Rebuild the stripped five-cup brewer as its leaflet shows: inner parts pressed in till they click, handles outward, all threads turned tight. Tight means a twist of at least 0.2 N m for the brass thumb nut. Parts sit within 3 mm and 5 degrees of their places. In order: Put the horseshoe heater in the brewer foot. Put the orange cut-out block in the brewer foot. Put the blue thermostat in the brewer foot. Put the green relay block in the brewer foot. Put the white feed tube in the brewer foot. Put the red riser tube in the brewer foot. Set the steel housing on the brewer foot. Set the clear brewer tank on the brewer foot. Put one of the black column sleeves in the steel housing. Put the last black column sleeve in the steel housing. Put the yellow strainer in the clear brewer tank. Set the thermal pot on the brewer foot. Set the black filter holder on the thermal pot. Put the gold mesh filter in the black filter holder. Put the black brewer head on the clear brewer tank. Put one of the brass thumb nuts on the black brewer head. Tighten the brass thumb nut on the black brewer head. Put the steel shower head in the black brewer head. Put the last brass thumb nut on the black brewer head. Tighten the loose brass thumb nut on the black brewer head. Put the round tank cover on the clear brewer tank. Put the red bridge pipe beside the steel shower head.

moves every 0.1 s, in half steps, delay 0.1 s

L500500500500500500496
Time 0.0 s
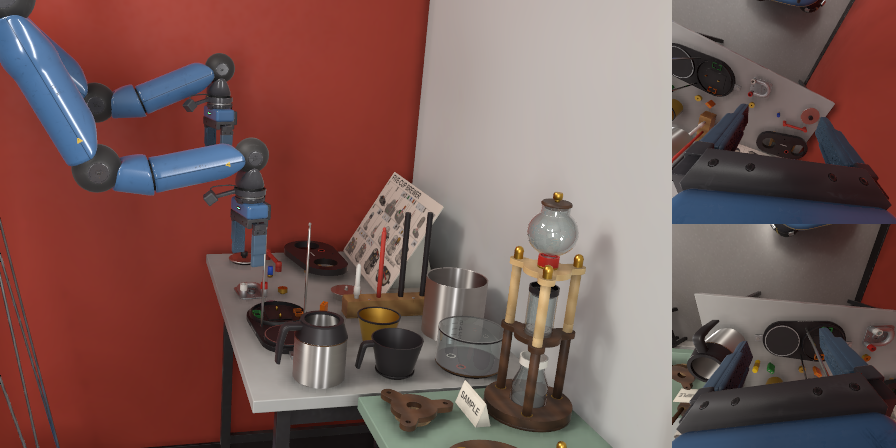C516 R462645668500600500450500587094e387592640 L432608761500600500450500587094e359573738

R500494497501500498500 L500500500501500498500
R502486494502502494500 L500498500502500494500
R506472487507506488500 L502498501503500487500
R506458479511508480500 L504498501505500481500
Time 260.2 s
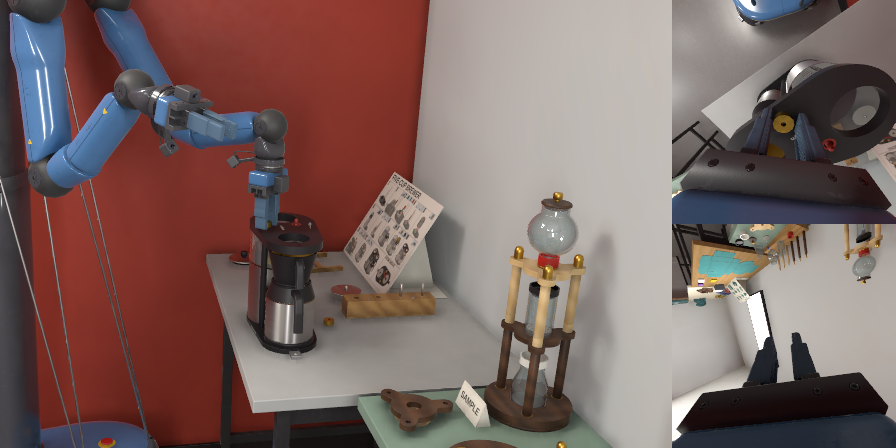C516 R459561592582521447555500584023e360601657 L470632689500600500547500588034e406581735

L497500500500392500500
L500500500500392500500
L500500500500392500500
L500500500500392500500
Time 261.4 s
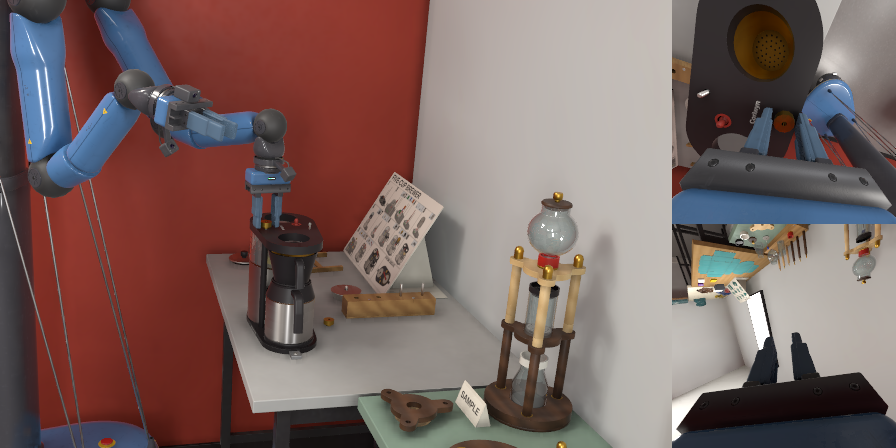C516 R459561592582521447555500584023e360601657 L470632689500600500413500451034e405581735

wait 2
L500498500500500500493
hold
L500500500500500500493
hold
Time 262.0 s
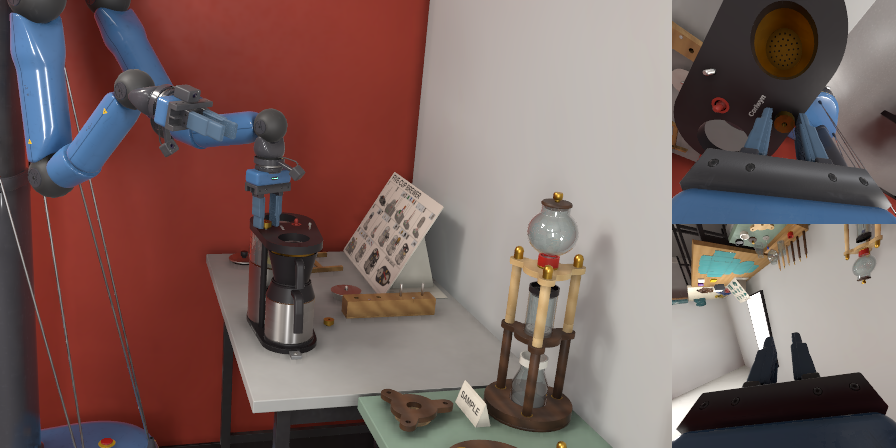C516 R459561592582521447555500584023e360601657 L470631689500600500423500436034e406581735

hold
L499498502500500500493
hold
L500500500500500500493
L500500500
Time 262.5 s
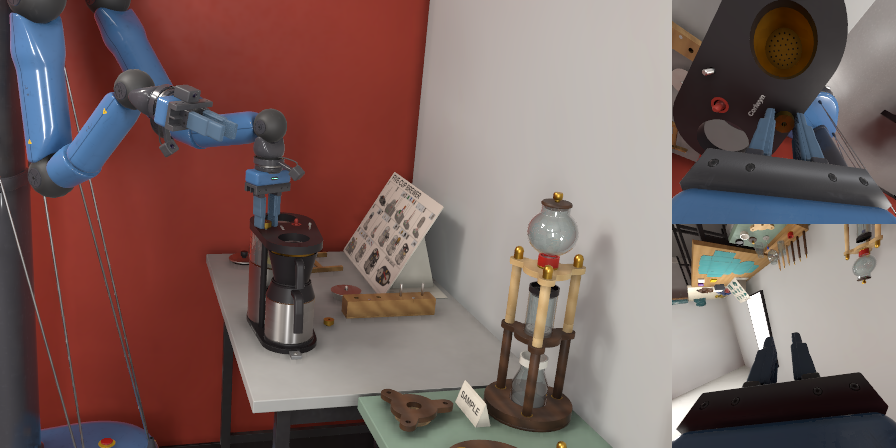C516 R459561592582521447555500584023e360601657 L470631689500600500423500436027e405581735

hold
hold
hold
L500500500500526500500
L500500500500570500500
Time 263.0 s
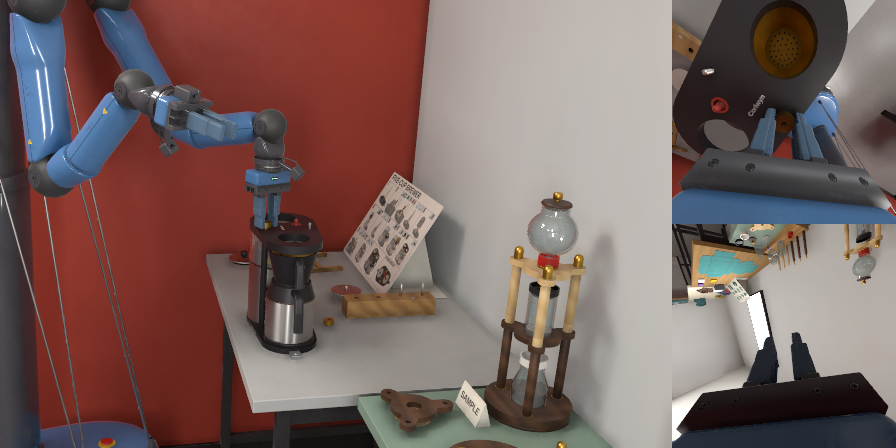C516 R459561592582521447555500584023e360601657 L470632689500600500423500436026e406581735

L500500500500598500500
L500500500500606500500
L500500500500608500500
L500500500500608500500
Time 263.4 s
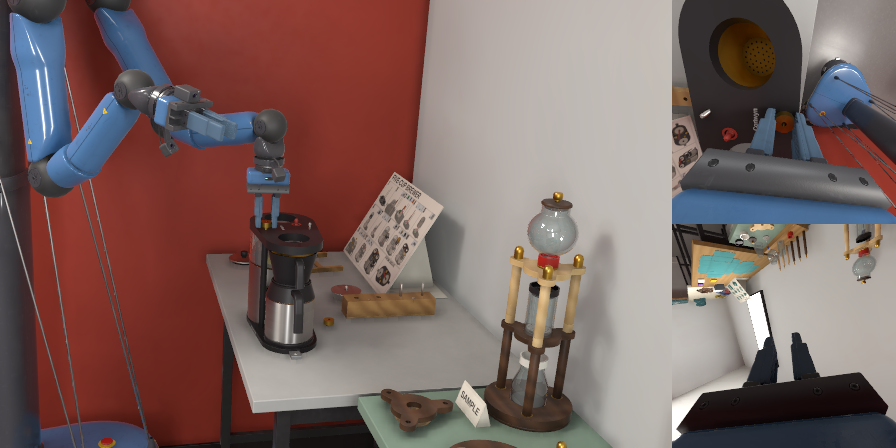C516 R459561592582521447555500584023e360601657 L470632689500600500400500496026e406581735

L500500500500608500500
L500500500500608500500
L499500502500608500500
L499500502500608500500
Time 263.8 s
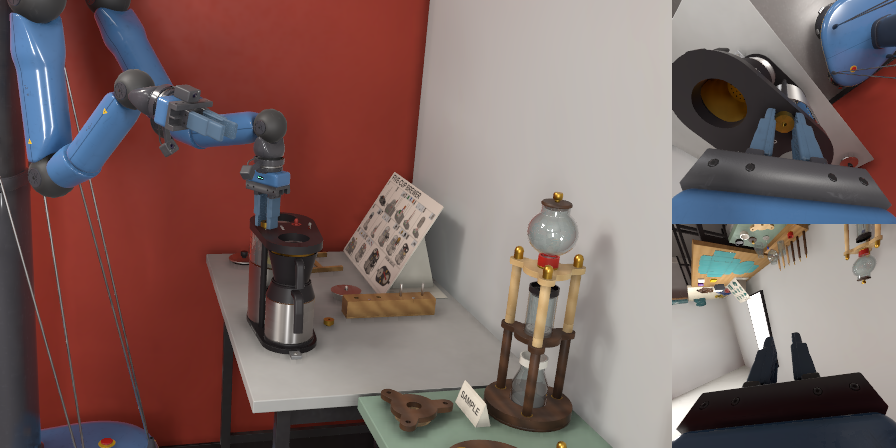C516 R459561592582521447555500584023e360601657 L470632689500600500429500570026e406581735

L499500502500608500500
L499500502500608500500
L499500502500608500500
L499500502500608500500
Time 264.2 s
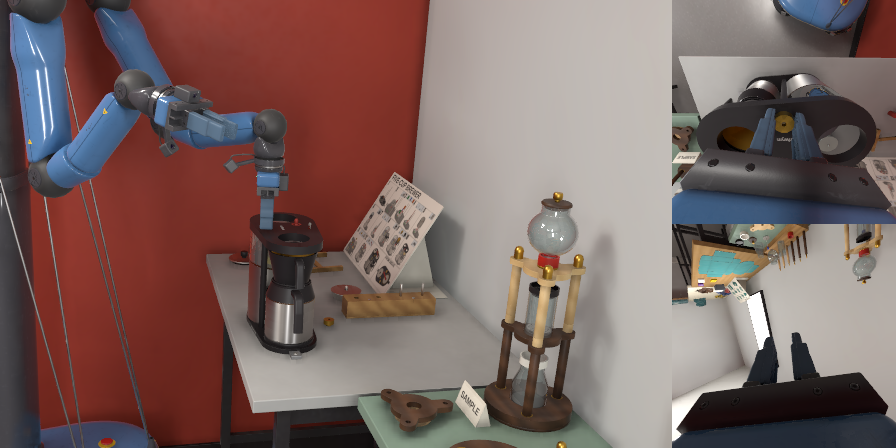C516 R459562592582521447555500584023e360601657 L470632689500600500503500600026e405581735

L499500502500608500500
L499500502500608500500
L499500502502608501500
L499500502502608501500
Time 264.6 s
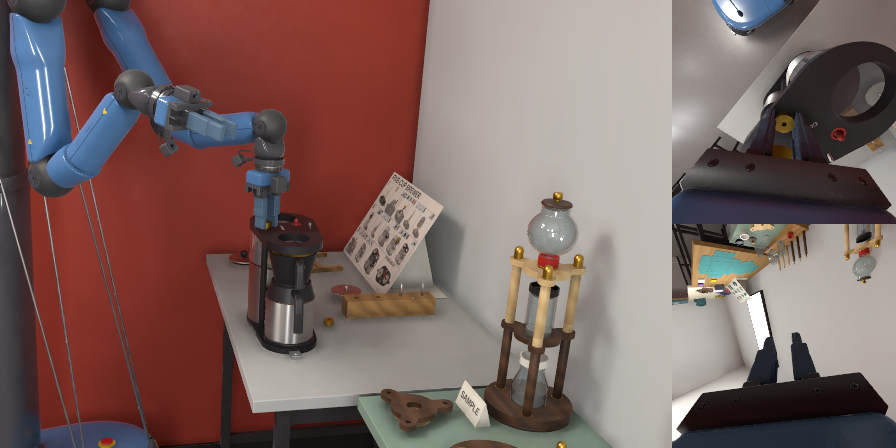C516 R459561592582521447555500584023e360601657 L470632689500600500568500573026e405581735

L499500502500608500500
L499500502500610500500
L499500502500608500500
L499500502500608500500
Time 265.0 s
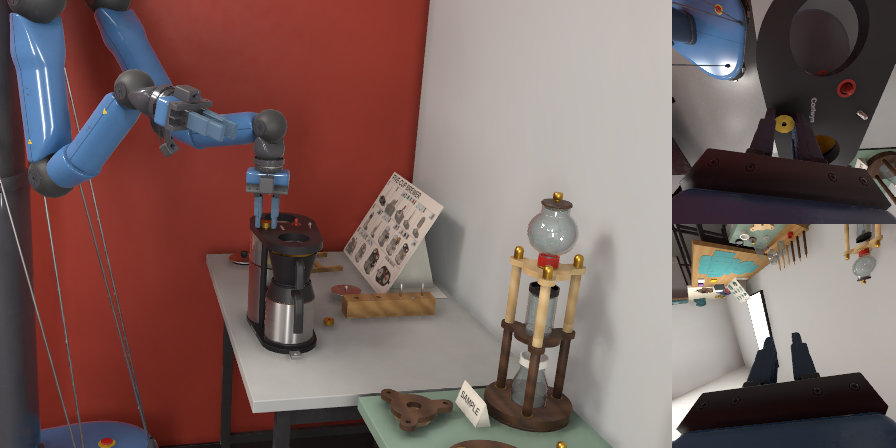C516 R459561592582521447555500584023e360601657 L470632689500600500599500490026e405581735

L499500502500608500500
L499500502500608500500
L499500502500608500500
L499500502500608500500
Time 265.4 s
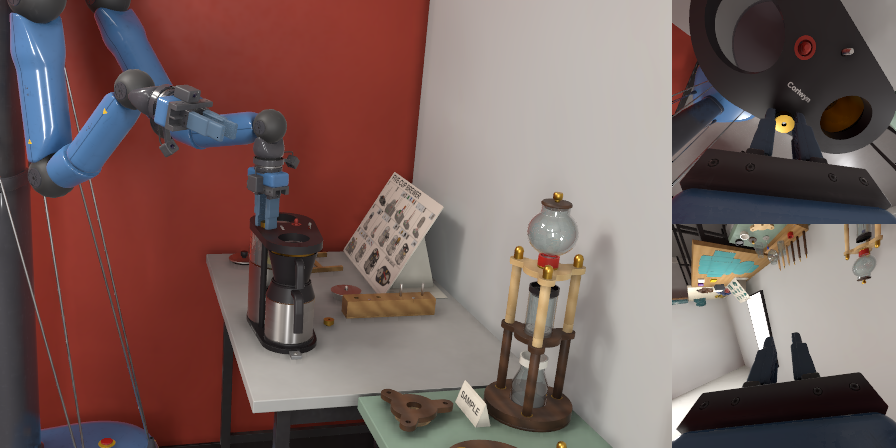C516 R459561592582521447555500584023e360601657 L470632689500600500568500427026e405581735

L499500502500608500500
L499500502502608501500
L500500500500584500500
L500500500500540500500
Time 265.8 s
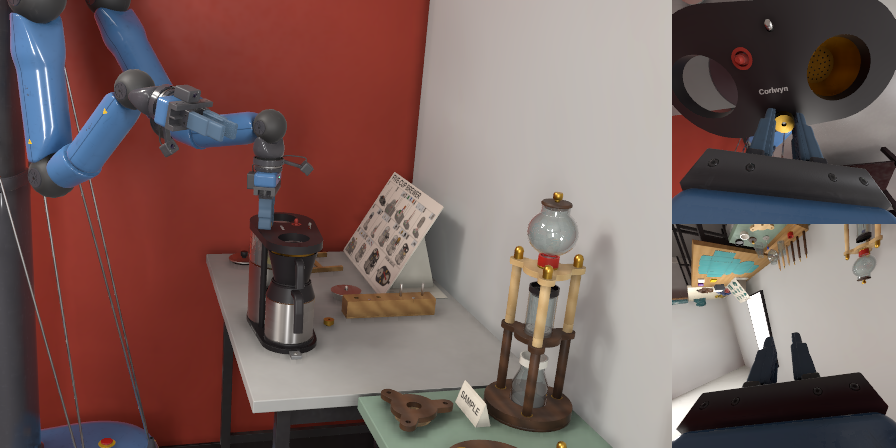C516 R459561592582521447555500584023e360601657 L470632689500600500482500402026e405581735

hold
hold
L500500500500500500510
L500500500500500500508
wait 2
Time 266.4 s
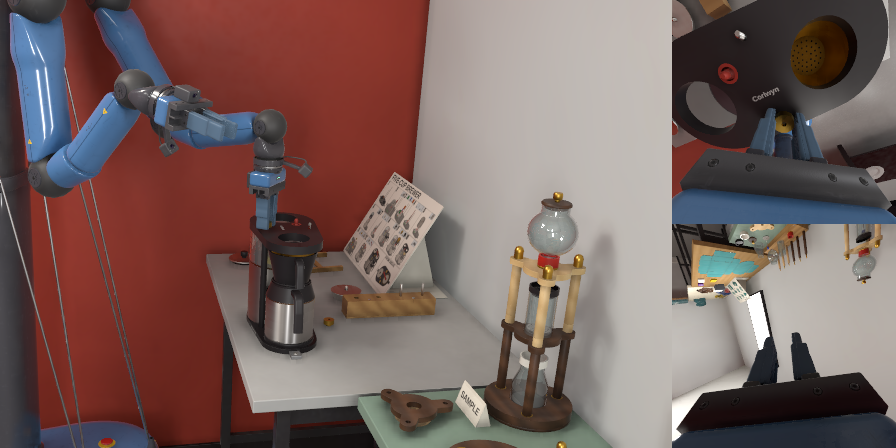C516 R459561592582521447555500584023e360601657 L470632689500600500465500406026e405581735

hold
hold
L500498500500492500500
L499498502500454500500
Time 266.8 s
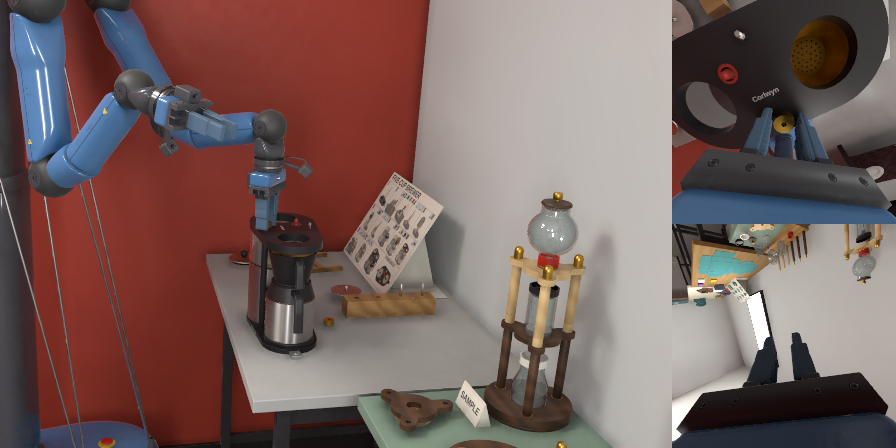C516 R459561592582521447555500584023e360601657 L470632689500600500466500406034e405581735

L499498502500414500500
L500500500500396500500
L500500500500392500500
L500500500500392500500
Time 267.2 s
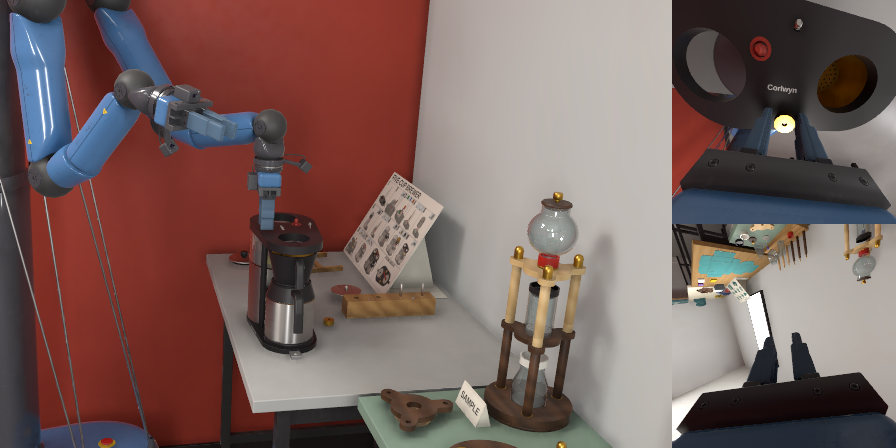C516 R459561592582521447555500584023e360601657 L470632689500600500529500404034e405581735

L500500500501392498500
L500498500501392498500
L500498500500392500500
L500500500500392500500
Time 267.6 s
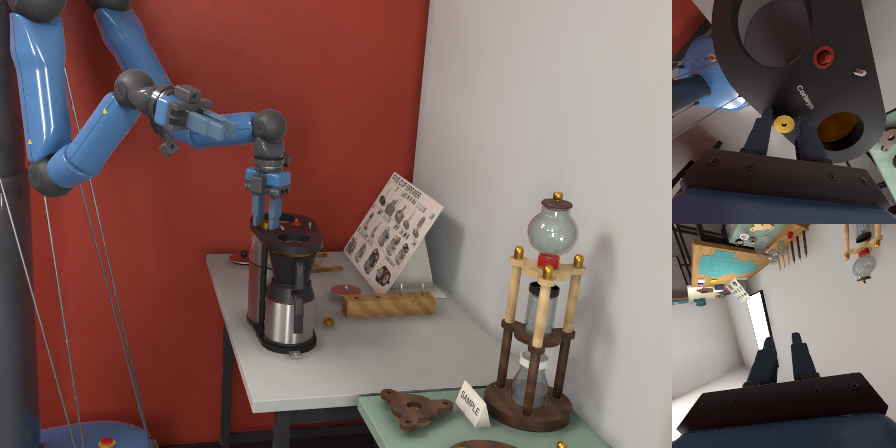C516 R459561592582521447555500584023e360601657 L470632689500600500590500456034e405581735

L500500500500392500500
L500498500500392500500
L499498502500392500500
L499500502500392500500
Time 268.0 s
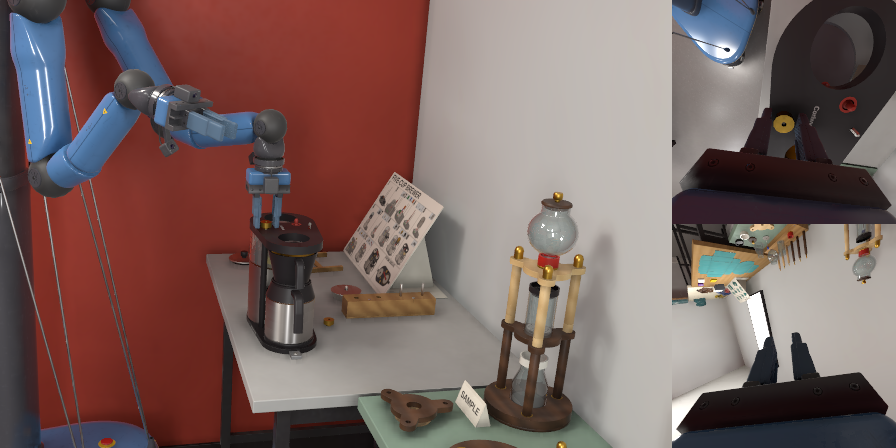C516 R459561592582521447555500584023e360601657 L470632689500600501593500536034e406580735

L500500500498392499500
L500500500498392499500
L500500500500392500500
L500500500500392500500
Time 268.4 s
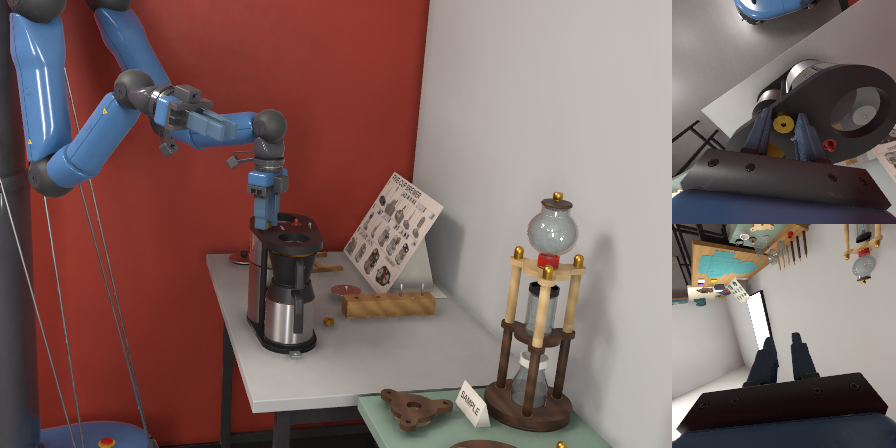C516 R459561592582521447555500584023e360601657 L470632689500600500537500593034e405581735

L500498500500394500500
L500500500500392500500
L500500500500392500500
L499498502500392500500
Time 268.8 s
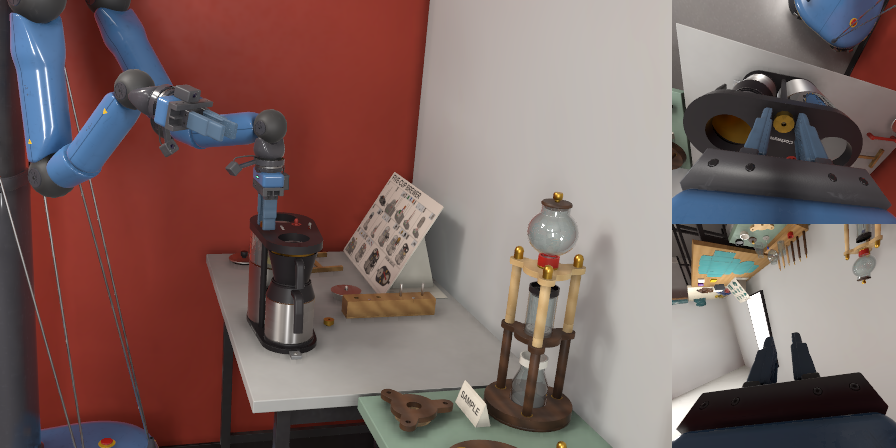C516 R459561592582521447555500584023e360601657 L470632689500600500457500590034e406581735

L497498500500392500500
L498500499500392500500
L500500500500392500500
L500500500500392497500
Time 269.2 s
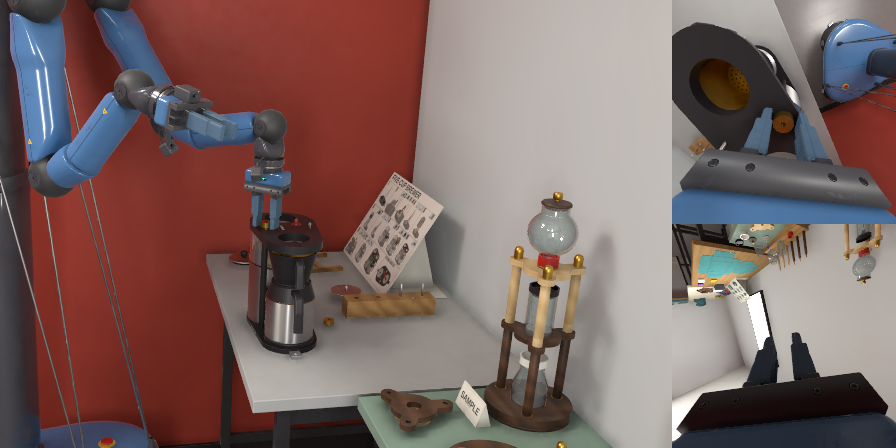C516 R459561592582521447555500584023e360601657 L470632689500600500405499530034e406580735

L500500500501392498500
L500498500500392500500
L500498500500400500500
L500500500500438500500
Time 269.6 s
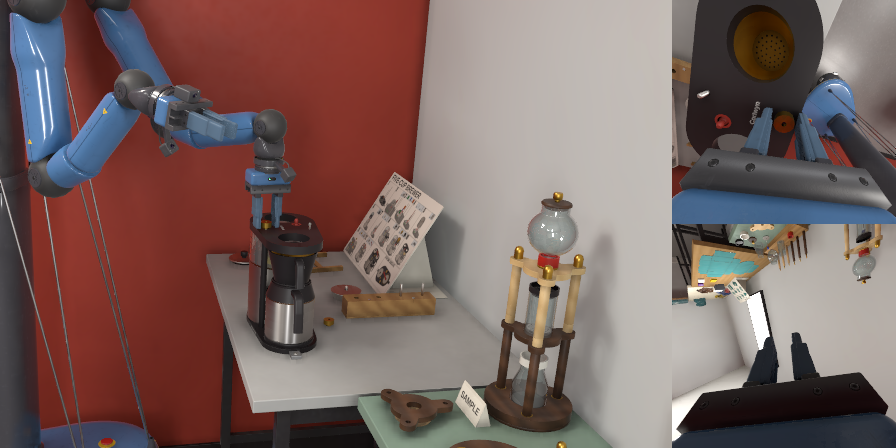C516 R459561592582521447555500584023e360601657 L470632689500600500413500451034e406580735

L500500500500478500500
hold
L499500502500500500493
hold
L500498500500502500493
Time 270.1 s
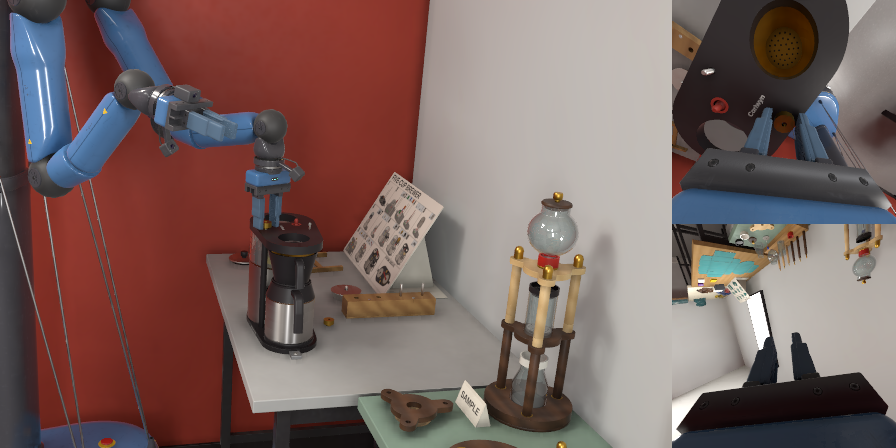C516 R459561592582521447555500584023e360601657 L470632689500600501423500436034e406580735

hold
hold
L500500500500500500493
hold
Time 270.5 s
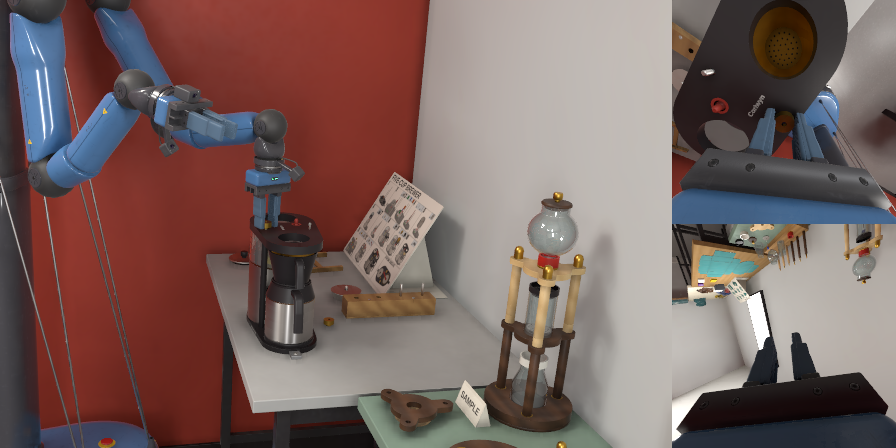C516 R459561592582521447555500584023e360601657 L470632689500600501423500436027e406580735

L500500500498500499493
L500500500498506499500
L500500500500544500500
L500500500500586500500
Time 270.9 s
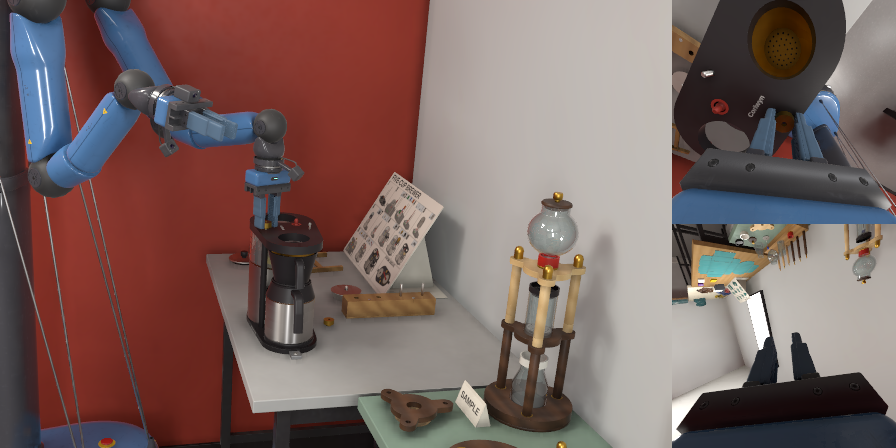C516 R459561592582521447555500584023e360601657 L470632689500600500422500438026e405581735

L500500500500606500500
L500500500500608500500
L500500500500608500500
L500500500500608500500
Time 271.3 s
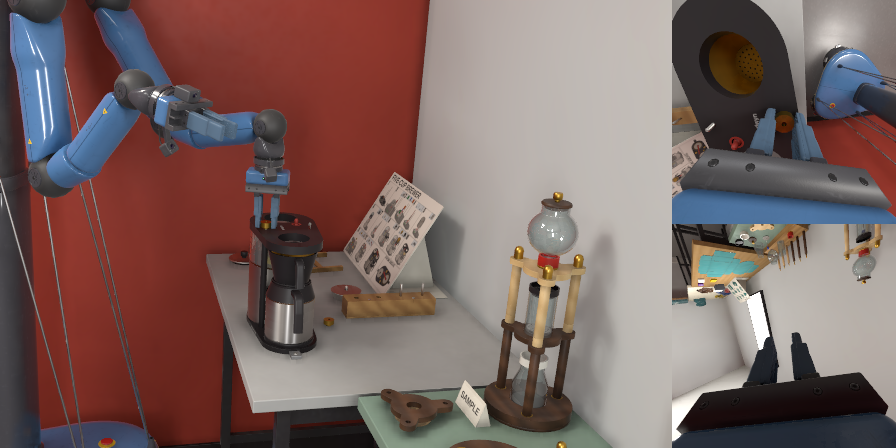C516 R459561592582521447555500584023e360601657 L470632689500600500401500516026e405581735

L500500500500608500500
L499500502500608500500
L499500502500608500500
L499500502500608500500
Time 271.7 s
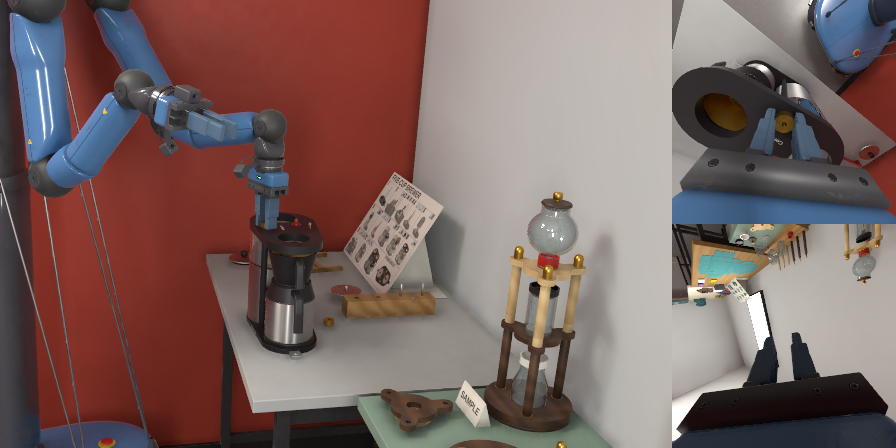C516 R459561592582521447555500584023e360601657 L470632689500600500436500577026e405581735

L499500502500608500500
L499500502500608500500
L499500502502608501500
L499500502502608501500
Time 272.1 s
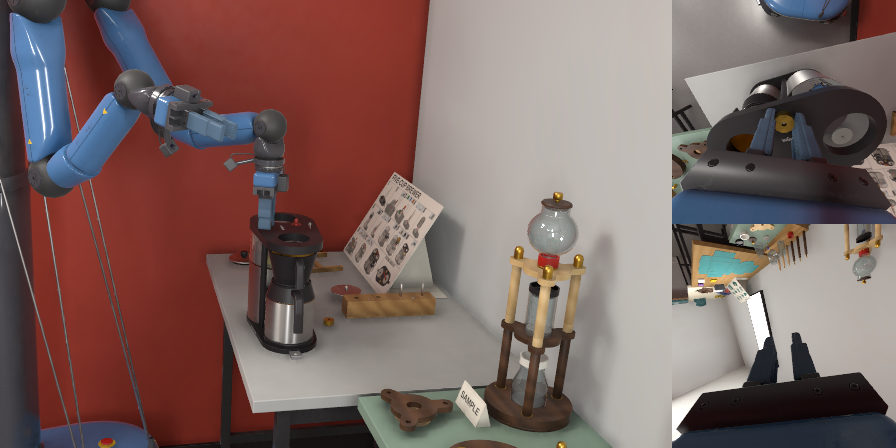C516 R459561592582521447555500584023e360601657 L470632689500600500523500597026e405581735

L499500502500610500500
L499500502500608500500
L499500502500608500500
L499500502500608500500
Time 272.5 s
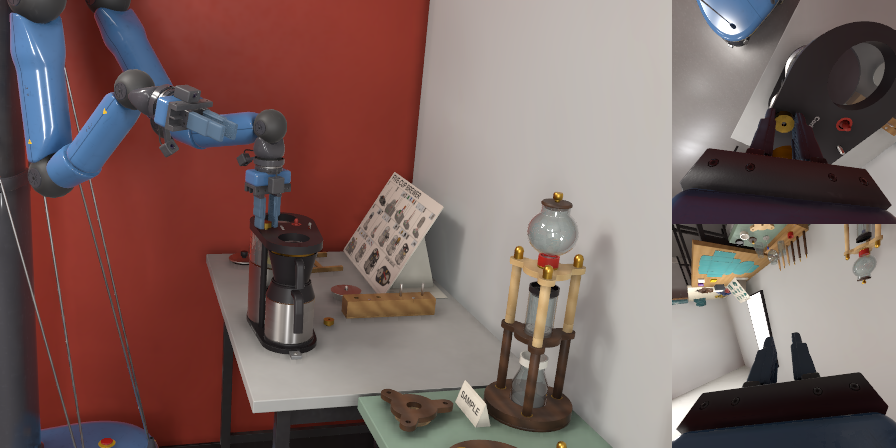C516 R459562592582521447555500584023e360601657 L470632689500600500587500549026e405581735

L499500502500608500500
L499500502500608500500
L499500502500608500500
L499500502500608500500
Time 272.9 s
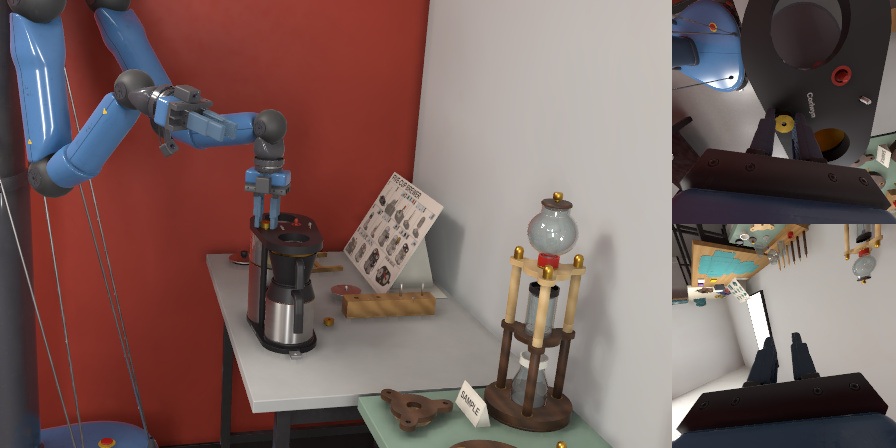C516 R459561592582521447555500584023e360601657 L470632689500600500595500470026e405581735

L499500502500608500500
L499500502500608500500
L499500502500608500500
L499500502500608500500
